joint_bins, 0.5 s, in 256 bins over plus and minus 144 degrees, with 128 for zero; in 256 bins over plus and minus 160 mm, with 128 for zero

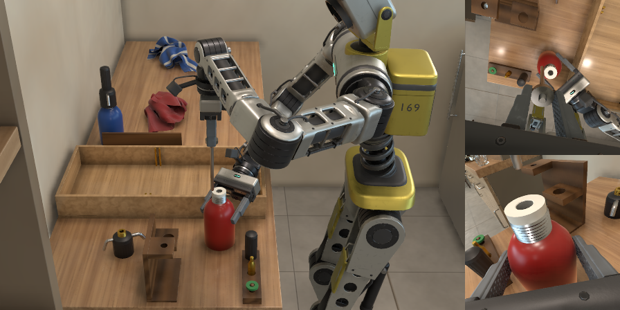R joints 36 14 -79 96 9 -24 -149, 384 175 94, 40 84 -36, 90 -43 0, 79. L joints 101 51 -81 111 -77 104 67, 397 202 332, 1 1 -100, 8 -100 -1, 29. Torso joints 471. Base. Camera 241 1470 1070, 7 -85 -52, -100 -9 0

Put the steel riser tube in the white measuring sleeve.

128 128 128 128 128 128 128 162 128 126 127 130 128 126 132 59 130 128 128 128
